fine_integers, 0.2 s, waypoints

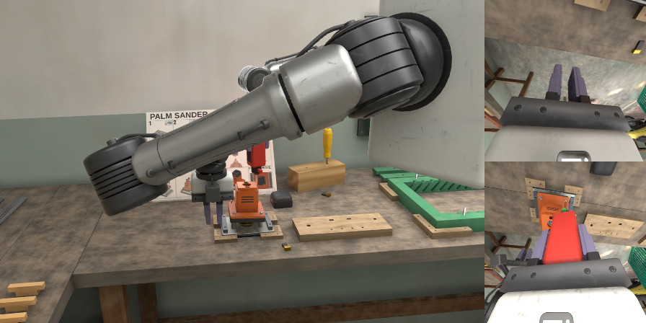R 553 -59 231, 1 -1 -100, -31 -95 0, 42. L 469 162 120, 0 0 -100, -60 -80 0, 15. Base. Camera -254 717 564, 70 -63 -32, -67 -74 -2
55264,-5894,23136,30974,-4856,134,4183,46881,16202,11953,-29802,9928,2,1472,0,0,0

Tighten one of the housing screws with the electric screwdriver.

55014,-5935,22465,30985,-4983,71,3190,46767,16227,11911,-29802,9927,18,1471,6,-4,-5
